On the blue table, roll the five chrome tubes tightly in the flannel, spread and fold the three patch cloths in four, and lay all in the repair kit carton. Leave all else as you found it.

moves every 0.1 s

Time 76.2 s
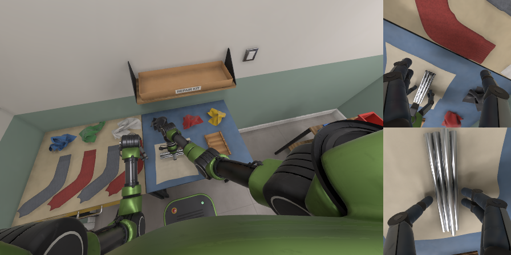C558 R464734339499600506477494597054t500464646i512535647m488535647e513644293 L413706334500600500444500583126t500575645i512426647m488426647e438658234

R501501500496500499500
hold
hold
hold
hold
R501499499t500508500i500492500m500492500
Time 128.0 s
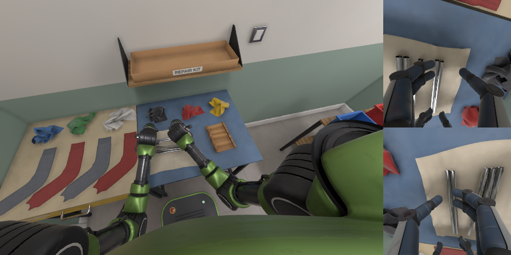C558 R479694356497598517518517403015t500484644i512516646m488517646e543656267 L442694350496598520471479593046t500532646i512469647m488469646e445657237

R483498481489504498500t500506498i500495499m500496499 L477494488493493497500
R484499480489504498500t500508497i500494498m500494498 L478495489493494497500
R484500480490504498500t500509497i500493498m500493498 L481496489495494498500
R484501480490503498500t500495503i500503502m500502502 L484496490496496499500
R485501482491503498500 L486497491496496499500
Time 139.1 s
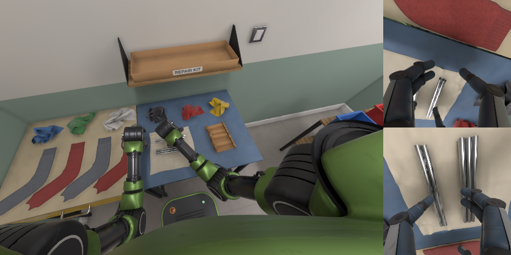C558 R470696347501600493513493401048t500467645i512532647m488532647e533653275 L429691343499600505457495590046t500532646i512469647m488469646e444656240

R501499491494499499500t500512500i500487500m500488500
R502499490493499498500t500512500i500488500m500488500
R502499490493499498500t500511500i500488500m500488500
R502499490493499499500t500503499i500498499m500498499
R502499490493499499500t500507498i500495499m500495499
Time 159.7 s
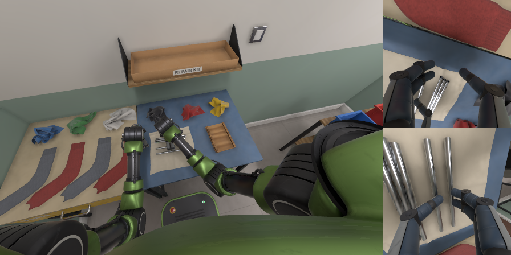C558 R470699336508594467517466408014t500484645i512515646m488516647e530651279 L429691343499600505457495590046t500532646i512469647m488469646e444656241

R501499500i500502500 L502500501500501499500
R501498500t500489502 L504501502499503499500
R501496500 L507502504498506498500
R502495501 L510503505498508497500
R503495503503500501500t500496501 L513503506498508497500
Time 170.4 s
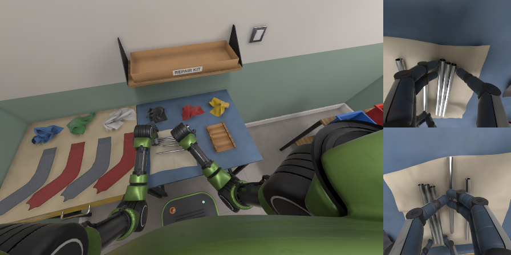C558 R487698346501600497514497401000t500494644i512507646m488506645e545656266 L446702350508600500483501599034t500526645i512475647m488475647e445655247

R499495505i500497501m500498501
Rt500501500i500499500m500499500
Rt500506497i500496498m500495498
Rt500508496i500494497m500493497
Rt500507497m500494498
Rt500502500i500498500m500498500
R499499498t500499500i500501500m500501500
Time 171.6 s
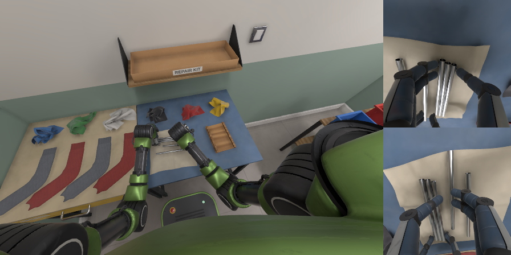C558 R484697346501600497513497401016t500483645i512516646m488516646e543656267 L446702350508600500483501599034t500526645i512475647m488475647e445655247

R490504492500502500500
R492506494500502500500
R494507495
R497507497
R499507498
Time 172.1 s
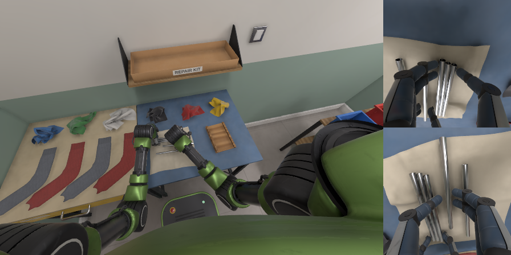C558 R481700344501600497511497401018t500482645i512517646m488517646e542656267 L446702350509600500483501599034t500526645i512475647m488475647e445655247

R500506499
R501505499
hold
hold
R500500500
hold
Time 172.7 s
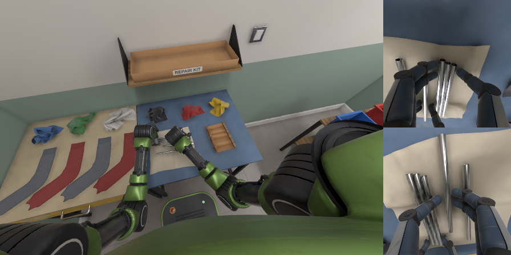C558 R481702343501600497511497401018t500482645i512517646m488517646e543656267 L446702350509600500483501599034t500526645i512475647m488475647e445655247

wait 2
Rt500502500i500498500m500498500
Rt500504500i500496500m500495500
hold
Rt500504500i500496500m500495500
Rt500504500i500496500m500495500
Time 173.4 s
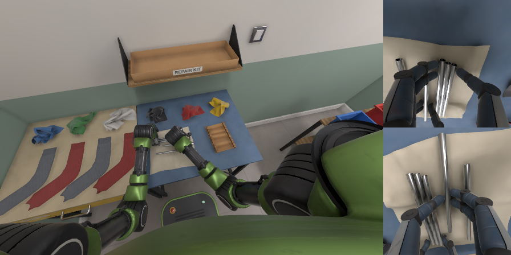C558 R480702344501600497511497401010t500486645i512514646m488513647e543656267 L446702350509600500483501599034t500526645i512475647m488475647e445655247

Rt500504500i500496500m500495500
Rt500499500i500498500m500500499
Rt500503499i500498499m500498499
Rt500506497i500496498m500495498
Rt500510496i500493497m500492497
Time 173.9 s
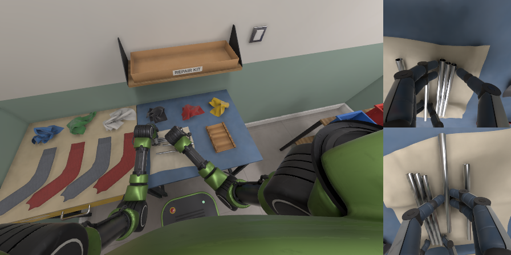C558 R480702344501600497511497401008t500487645i512512646m488511646e543656267 L446702350509600500483501599034t500526645i512475647m488475647e445655247

hold
Rt500506498i500496498m500495498
Ri500496499
hold
hold
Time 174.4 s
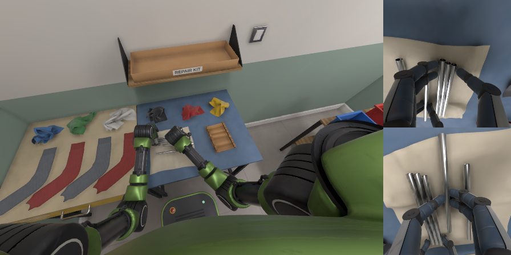C558 R480702344501600497511497401006t500488645i512512646m488511646e543656267 L446702350509600500483501599034t500526645i512475647m488475647e445655247

R501499499
R501497499
R500495499
R500493499
R500492500t500503499m500497499
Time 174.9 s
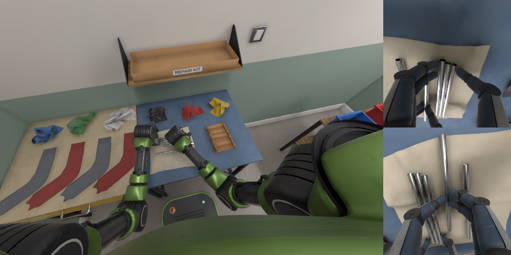C558 R481701343501600497511497401001t500491644i512510646m488509645e542656267 L446702350509600500483501599034t500526645i512475647m488475647e445655247

R500491502m500498500
R500492504t500502500i500498499m500498500
R500493504t500499502i500499501m500501502
R500495503t500500502i500498501m500499501
R500496502t500501502m500498502
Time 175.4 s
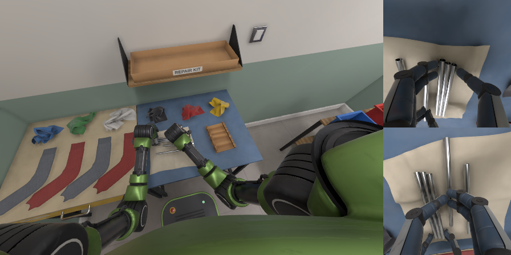C558 R480698345501600497511497401000t500493644i512507646m488507646e541655268 L446702350509600500483501599034t500526645i512475647m488475647e445655247

Rt500499500i500501500m500500501
Rt500504498i500498499m500497499
Rt500507497i500494498m500494497
Rt500509497i500493498m500493497
Rt500507497
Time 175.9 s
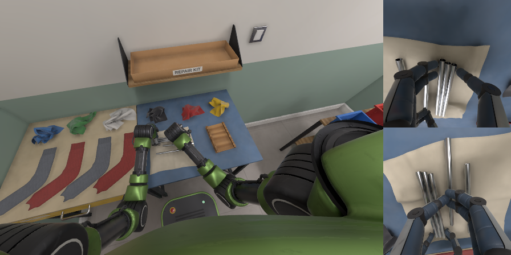C558 R480697345501600497511497401000t500496644i512504646m488504646e541655268 L446702350509600500483501599034t500526645i512475647m488475647e445655247

Rt500499501i500502501m500502501
Rt500478507i500514505m500520506
Rt500454508i500549506m500547506
Rt500442503i500559502m500561501
Rt500455497m500552495
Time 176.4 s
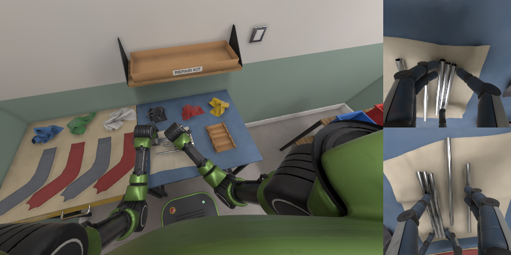C558 R480697345501600497511497401086t500449652i512551653m488552653e541655268 L446702350509600500483501599034t500526645i512475647m488475647e445655247

Rt500472494i500526495
Rt500483494i500517495m500514495
hold
Rt500497498i500503498m500500499
Rt500510500i500490499m500490500
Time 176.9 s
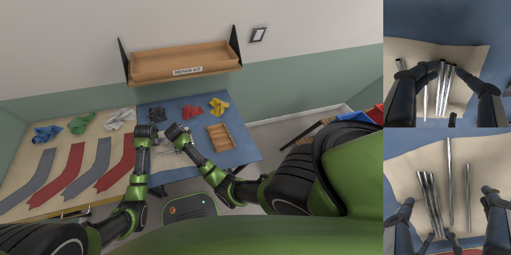C558 R480697345501600497511497401126t500427645i512571647m488572647e541655268 L446702350509600500483501599034t500526645i512475647m488475647e445655247

Rt500512500m500488500
Rt500511500i500490500m500489500
Rt500510499i500489499m500489499
Rt500511500i500489500m500489500
R501500498t500511500i500489500m500489500
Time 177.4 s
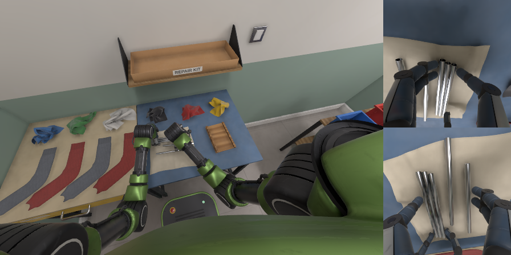C558 R480697345501600497511497401090t500446646i512553647m488553647e541655268 L446702350509600500483501599034t500526645i512475647m488475647e445655247

R501500498501501500500t500512499i500488498m500488499
Rt500512494i500488494m500488494
Rt500512490i500488490m500488490
Rt500513485i500487486m500487485
R500500499t500511489i500489489m500489489
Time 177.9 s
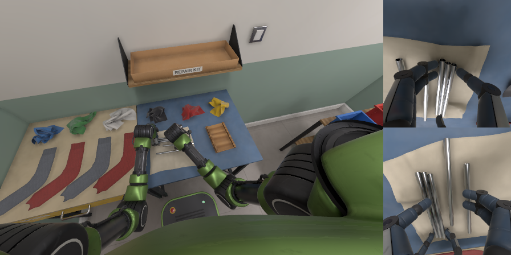C558 R480697345501600498510498401051t500465634i512533635m488533634e542655268 L446702350509600500483501599034t500526645i512475647m488475647e445655247

Rt500511493i500490493m500489493
R500500498t500510498i500491498m500490498
Rt500506499i500495499m500495499
Rt500505500i500495500m500495500
R501500499501501500500t500505500i500495500m500495500
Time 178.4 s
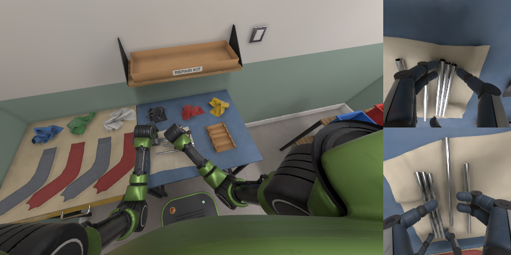C558 R480697345501600498510498401029t500476630i512523630m488523630e542655268 L446702350509600500483501599034t500526645i512475647m488475647e445655247

Rt500503499i500498500m500498500
Rt500502500i500499500m500499500
R500499498t500503498i500498499m500498499
Rt500501500i500498500m500499500
Rt500502499i500498499m500498499
R500500499500501501500t500499501i500499501m500499501
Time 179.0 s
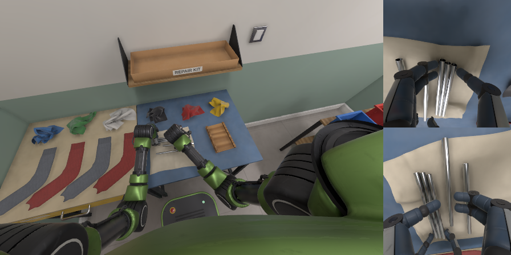C558 R480697345501600499509499400022t500480629i512520630m488520630e542656267 L446702350509600500483501599034t500526645i512475647m488475647e445655247

hold
R501500498t500499501
hold
hold
R500499499501500500500
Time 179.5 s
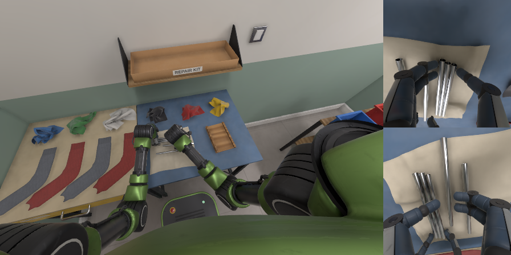C558 R481698344500600499508499400022t500480630i512519631m488519631e542656267 L446702350509600500483501599034t500526645i512475647m488475647e445655247

R500500499
hold
hold
hold
R501500498500501500500
hold
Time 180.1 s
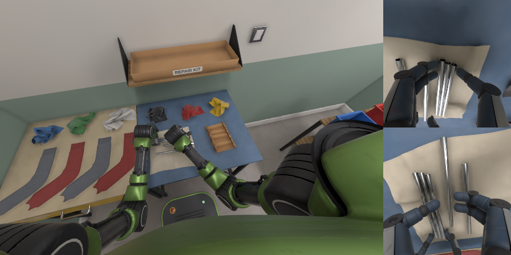C558 R480698344500600499508499400022t500480630i512519631m488519631e542656267 L446702350509600500483501599034t500526645i512475647m488475647e445655247

hold
R500499499
R500499499501500500500
hold
hold
R500501499t500502500i500498500m500498500
